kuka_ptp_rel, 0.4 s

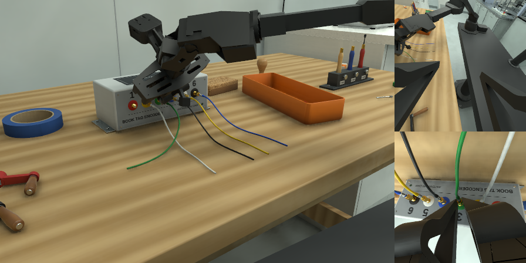R joints 47 63 36 -45 58 46, 614 -59 61, 73 -9 -67, -16 94 -31, 8. L joints 16 -11 118 62 80 74, 298 220 276, -20 -84 -50, -97 25 -3, 66. Camera -16 230 264, 80 -47 -37, -51 -86 -1

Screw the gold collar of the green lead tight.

R: PTP_REL {A1 -0.44, A2 -0.34, A3 0.22, A4 1.80, A5 -0.56, A6 0.56}
R: GRIP(0.0)
